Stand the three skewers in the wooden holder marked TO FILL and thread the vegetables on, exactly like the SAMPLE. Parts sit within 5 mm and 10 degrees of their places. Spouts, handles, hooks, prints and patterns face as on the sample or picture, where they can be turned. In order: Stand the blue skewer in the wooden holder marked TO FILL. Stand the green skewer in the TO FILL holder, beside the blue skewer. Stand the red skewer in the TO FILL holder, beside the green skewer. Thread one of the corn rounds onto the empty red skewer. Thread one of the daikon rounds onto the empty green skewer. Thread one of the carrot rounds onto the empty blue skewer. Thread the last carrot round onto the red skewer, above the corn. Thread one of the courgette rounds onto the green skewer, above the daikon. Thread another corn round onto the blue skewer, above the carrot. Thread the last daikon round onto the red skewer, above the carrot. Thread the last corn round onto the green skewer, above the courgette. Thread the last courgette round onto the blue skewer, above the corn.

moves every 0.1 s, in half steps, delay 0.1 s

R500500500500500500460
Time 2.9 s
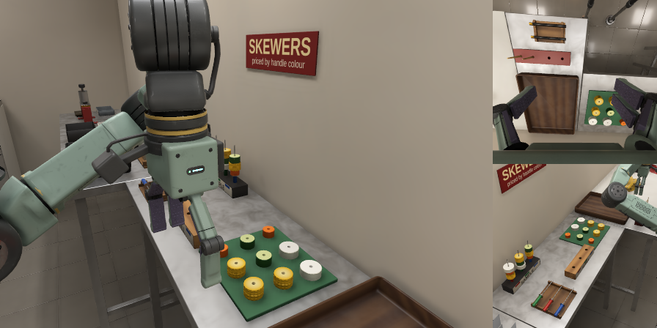C520 R481557331500600500447500585120e452530409

R497500507500494500460
R493502519501486502460
R484506540503468501460
R475510563506448501460
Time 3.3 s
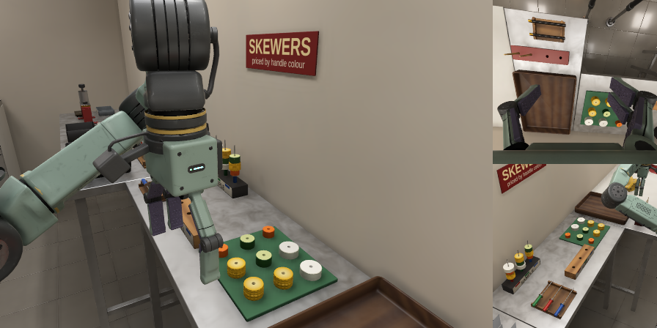C520 R480557333499600500441500581106e451530411

R467510583506430501460
R463512595507420503460
R462512598508418502460
R462514598510416501460
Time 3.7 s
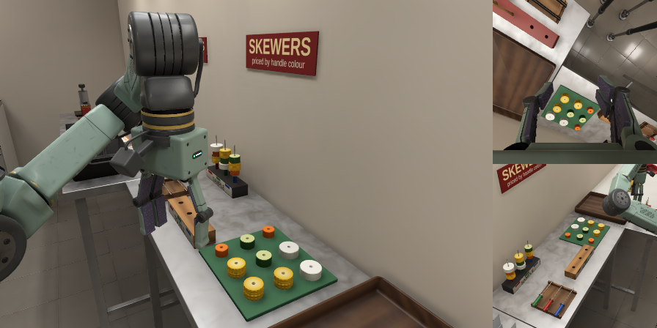C520 R473560351498600504409496541070e435528421

R462514598512416499461
R461514599512416499500e382480522
R461514599512414497500
R461514599514414495500
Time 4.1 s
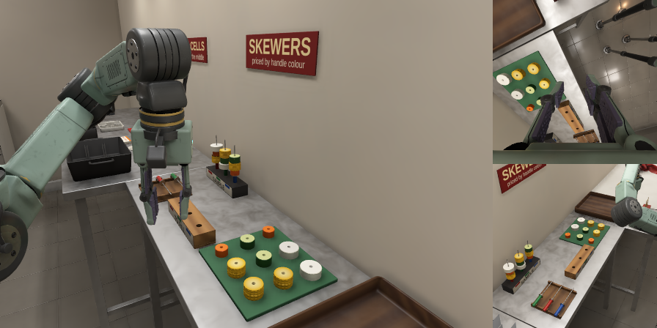C520 R465563371495599509402496482033e412525429

R461514599513416494500
R462514598513416494500
R462516598514416493500e416510501
R462516598516416492500e426518502
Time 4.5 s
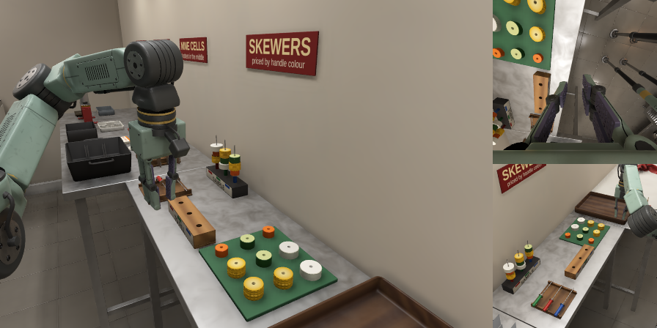C520 R457566392492599513430504428026e388523429

R462518601515416490500e432526503
R461516599517416489500e435528500
R461516599518416488500e443532502
R464518597518418488500e445520494
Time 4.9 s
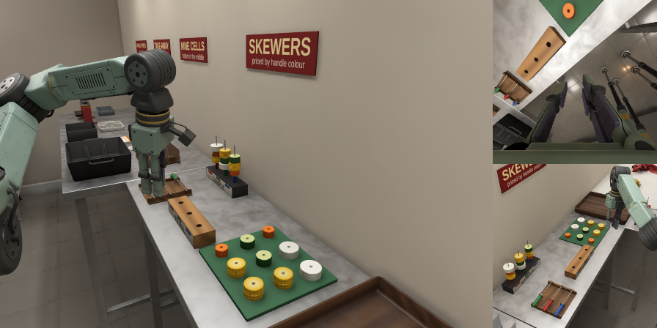C520 R449570412490598518484516403026e373528430

R463520599517418486500e448520491
R464520597517420486500e452512486
R462520598519418485500e454504482
R464520597520418484500e458498480
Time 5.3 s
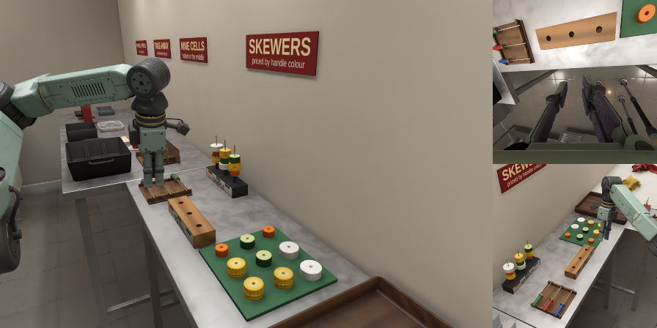C520 R441574433487597523543526414026e362532428

R464520597521420481500
R464522597521420481500
R466524596523422480500
R466526596523422480500
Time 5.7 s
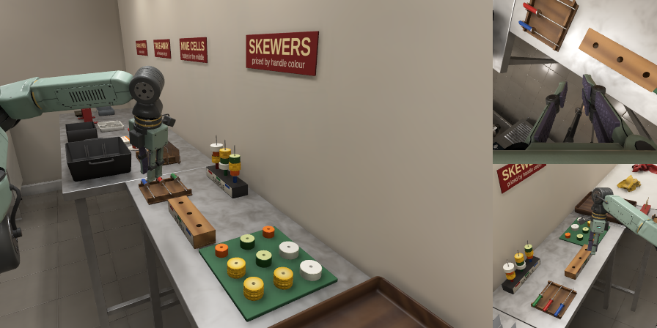C520 R433578453484595527586527457026e354532424

R464528597523420477500
R466528596523422477500
R467532594522428478500
R467536597520436479500
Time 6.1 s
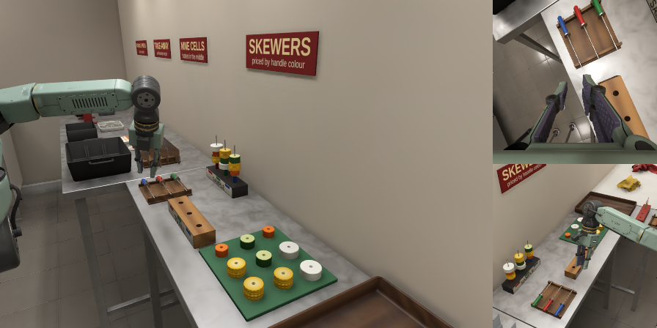C520 R425584473481593532598514515026e351534423

R467542597518450483500e498536516
R467550594513464487500
R473556581509480492500
R478560568
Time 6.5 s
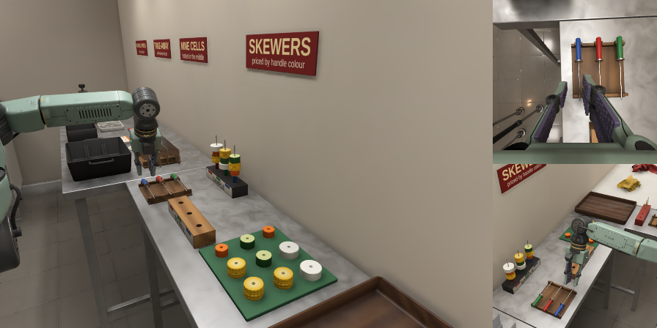C520 R417594492480592534588501547026e351540426

R490550543
R497540521
R503522508
hold
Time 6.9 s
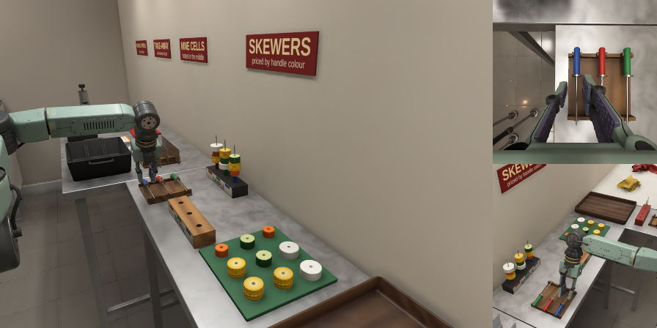C520 R414603500480591535587500549026e351547428

hold
hold
R502502499
hold
R502506499
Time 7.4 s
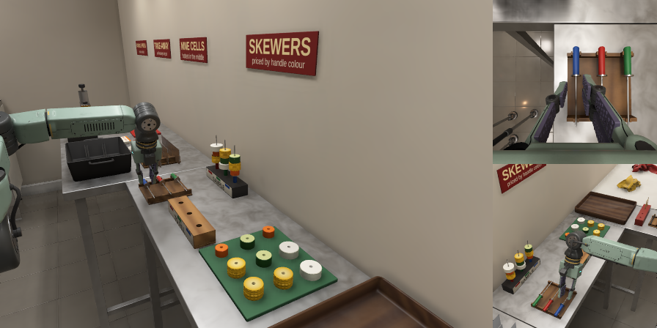C520 R415604500481591536588500548026e351547428

R504512499
R506522498500498500500
R506530498
R503530501
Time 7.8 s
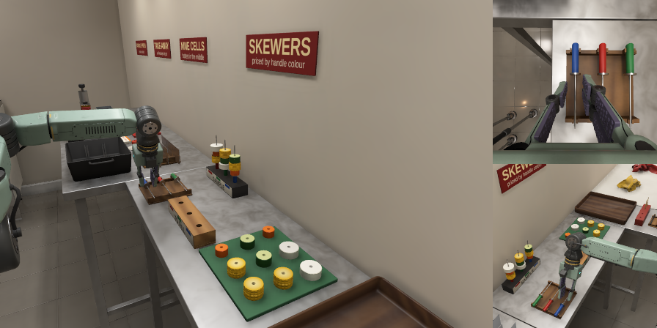C520 R416607500480591536587500549026e351548429

R500526500
R500518500
R500512500
hold
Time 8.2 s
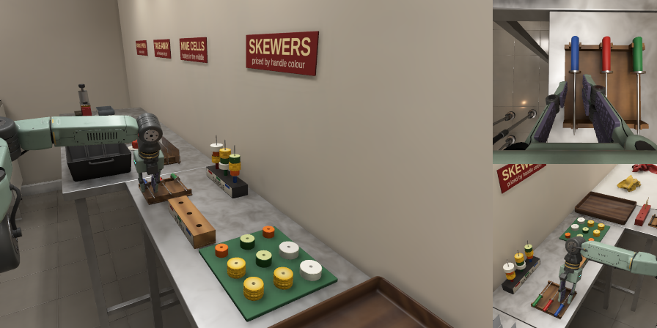C520 R416612500480591536587500549026e351551430

hold
R500500500500500500474
hold
hold
hold
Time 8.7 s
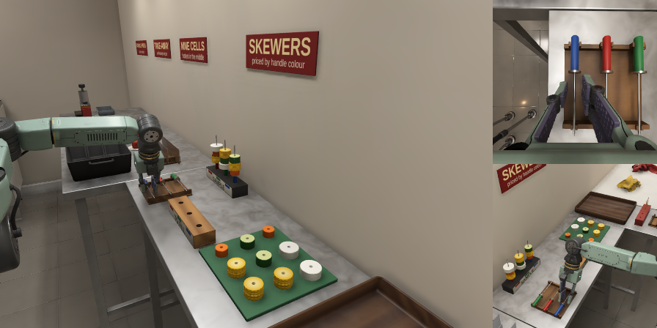C520 R416612500480591536587500549022e352551430

hold
hold
hold
hold
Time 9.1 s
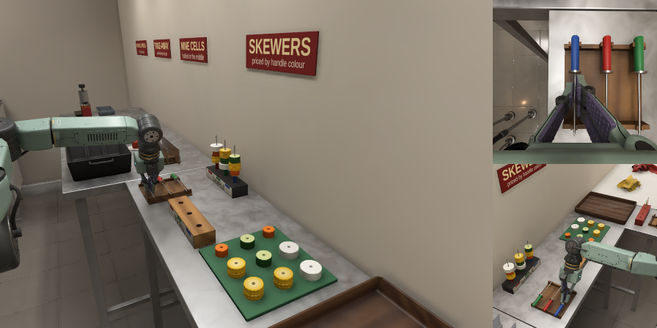C520 R416612500480591536587500549003e352551430

hold
R502494499
R502486499
R504470495
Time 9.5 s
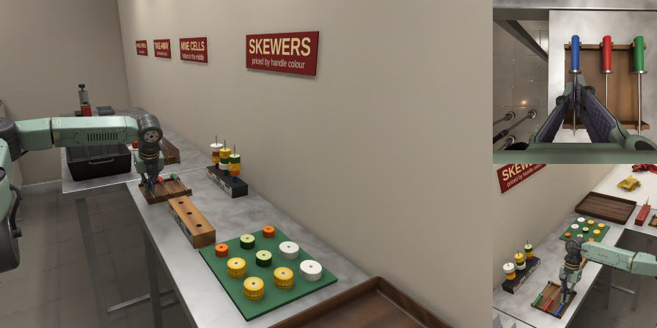C520 R416612500480591535587500549002e352551430

R508454490
R519440475492500496500
R534434458481500489500
R547438441464500483500
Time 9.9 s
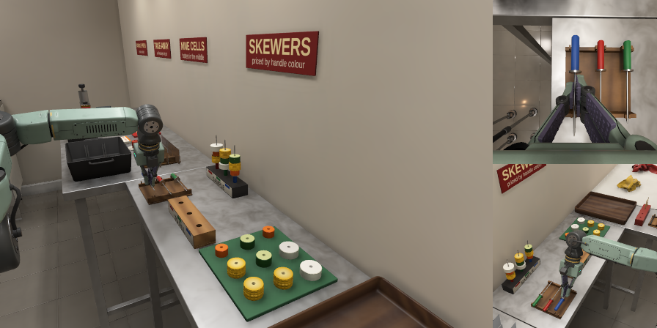C520 R418603497481592534587499549002e352547429

R555448431452500475500
R559462426443500469500
R563468421439500466500e523520516
R563474419439500466500e526514517
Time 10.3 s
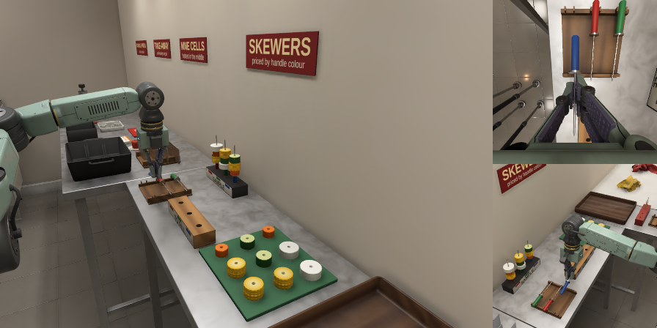C520 R429592484497600505587500549002e356546431

R563476419440500468500e519510511
R565478418439500466500e519522514
R564480420439500466500e516544516
R566482419438500465500
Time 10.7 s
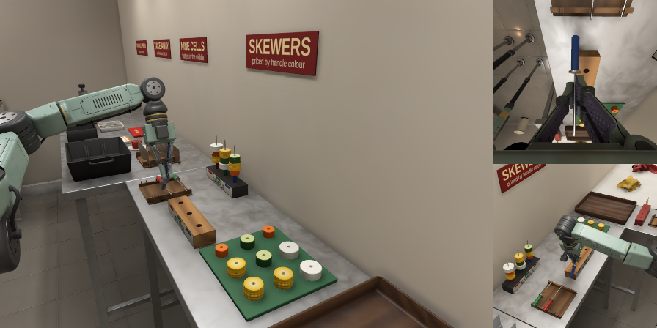C520 R442587467520591464587500549002e361549434

R566484419438500465500
R565486418440500468500
R565488418444500470500
R562494424457500476500
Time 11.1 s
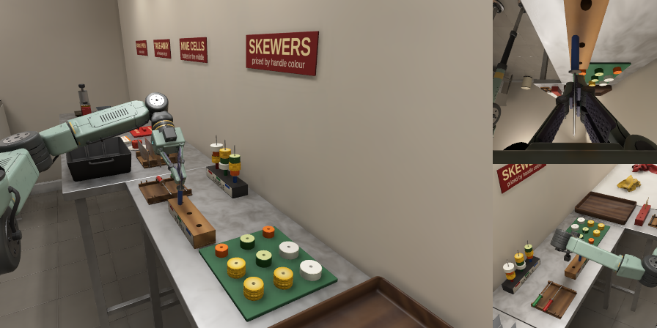C520 R455583451538561431588500548002e363564437

R555502434476500485500
R538510453488498493500
R521516474
R508516490
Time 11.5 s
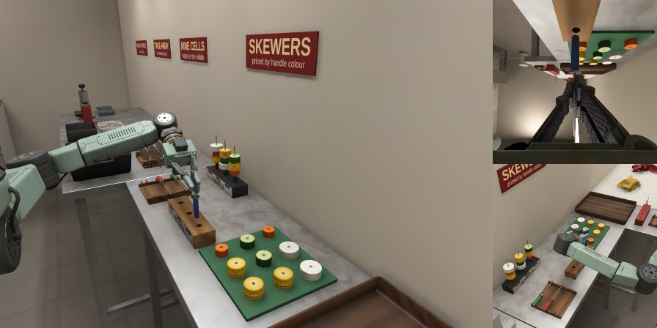C520 R466583437544541420588500548002e364574437

hold
hold
hold
R500504500
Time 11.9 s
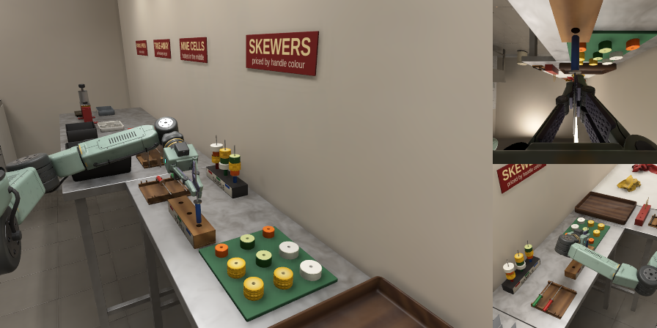C520 R467585436544541420587500549002e364576437

R500508500
R500510500
R500510500
R500512500
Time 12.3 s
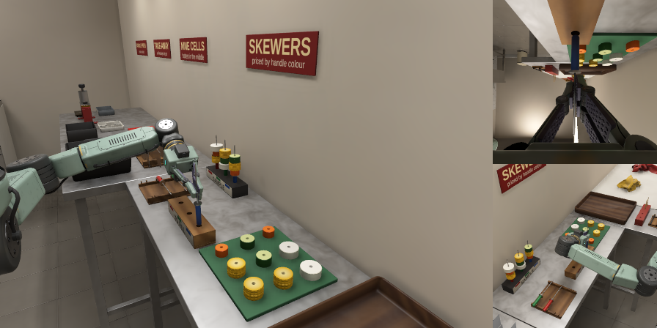C520 R467586436544541420587500549002e364576437

R500512500
R500512500
R500512500
R500512500501500502500
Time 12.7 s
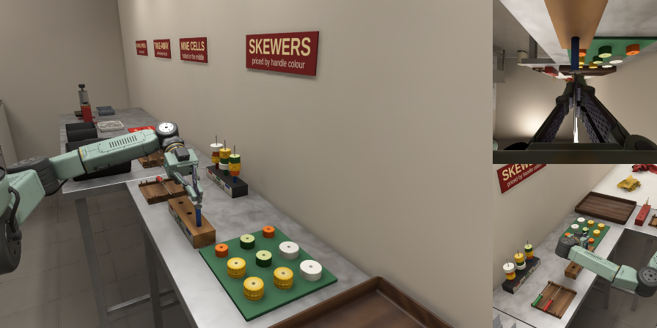C520 R467589436544541420587500549002e364578437

R500512500
R500512500
R500512500
R500512500
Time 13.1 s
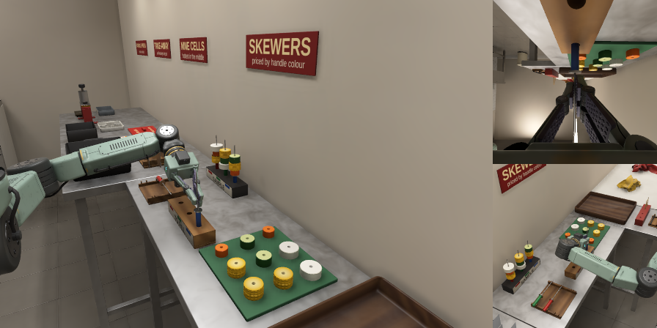C520 R467591436544541420587500549002e364578437

R500512500498500501500
R500512500
R500512500
R500512500
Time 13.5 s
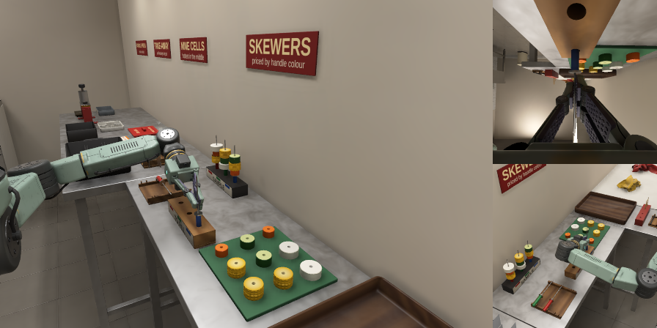C520 R467594436544541420587501549002e364580437

R500510500
R500508500
hold
R500502500
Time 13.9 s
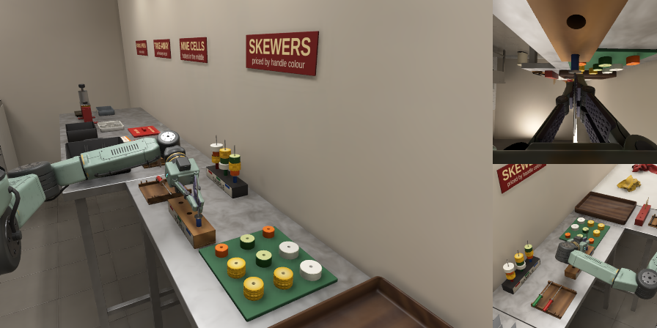C520 R467596436544541420587501549002e364581437

hold
hold
R500500500501500502520
hold
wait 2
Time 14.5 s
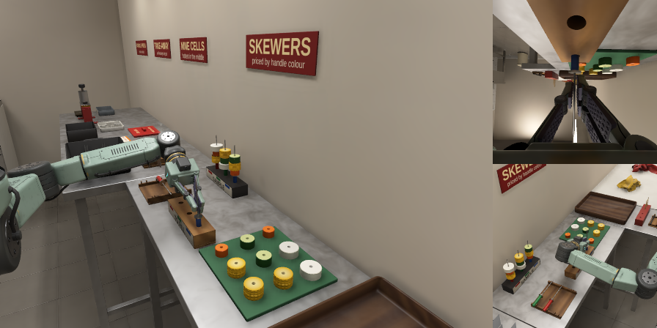C520 R467596436544541420587501549009e364581437

hold
hold
R499498506
R494494516
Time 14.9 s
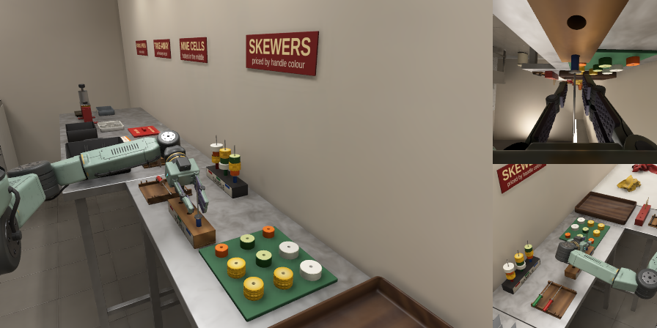C520 R467596436544542420587502549026e364580437

R483490536
R472486562
R466486586
R465488598
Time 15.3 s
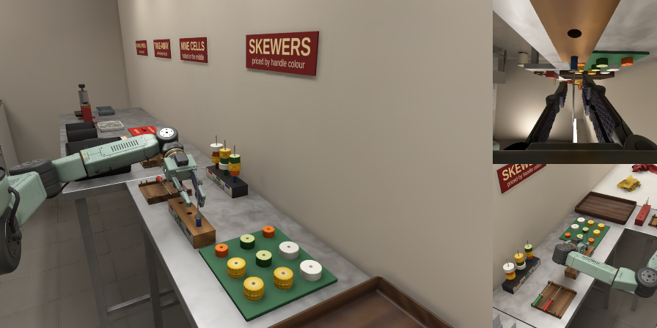C520 R463594445544541420587501549026e367578438

R464494604511502505500
R466500600533502516500
R467502594553500529500
R470504588565500536500
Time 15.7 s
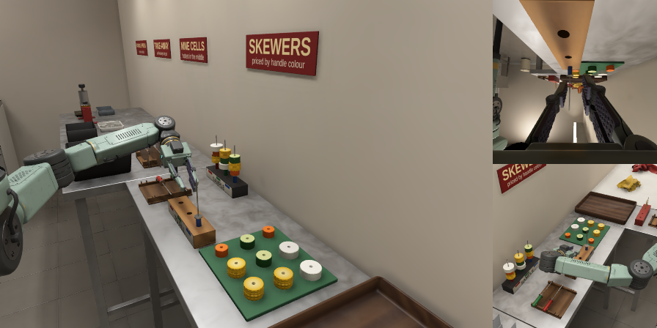C520 R456593464541551424587501548026e374571440

R470508588575500539500
R472510587576502541500
R472510587576502541500
R473512588576502541500
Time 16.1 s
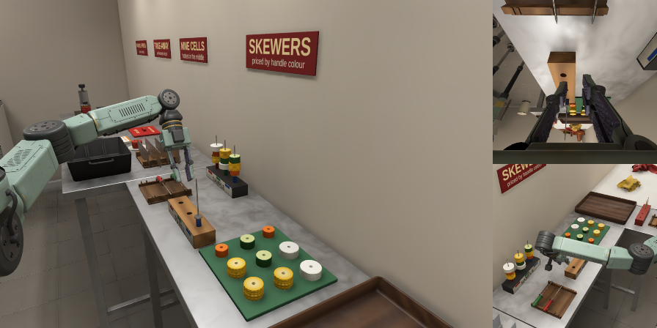C520 R450594482523588458587500549026e378553440

R472514587576500541500
R472516587575500539500
R474520583568502536500
R478524578555502528500
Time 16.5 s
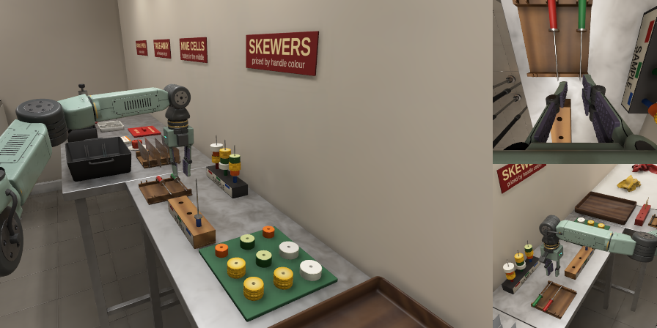C520 R444597500495600508587500548026e378541436

R482528563538502520500
R488528539519502511500
R495522518
R498512508
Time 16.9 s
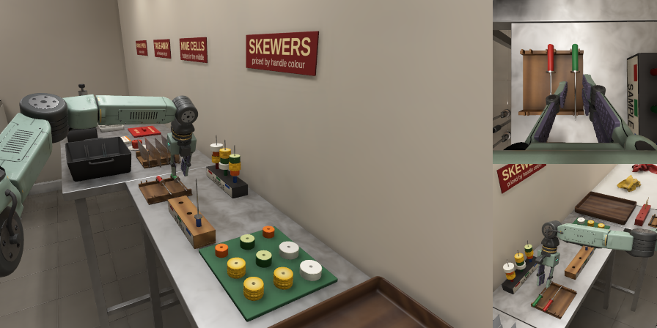C520 R440602512480592535588501548026e380539436

R501504502502500499500
hold
hold
R500504500
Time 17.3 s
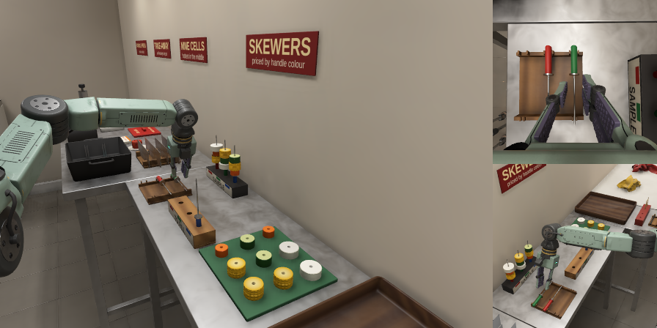C520 R440604513481591536588500547026e380540437

R500512500
R499524498
R499530498500498500500
R499532498
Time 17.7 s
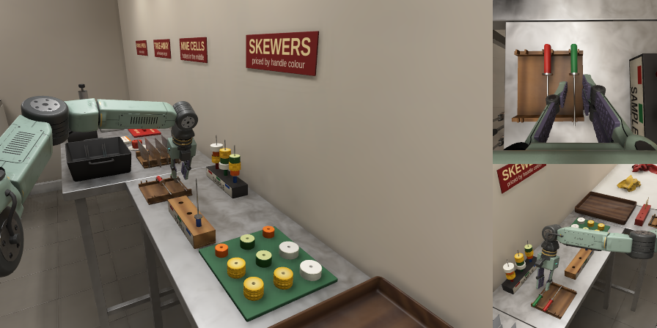C520 R440606513481591536588500547026e380541437

R502528499
R502520499
R500512500
hold
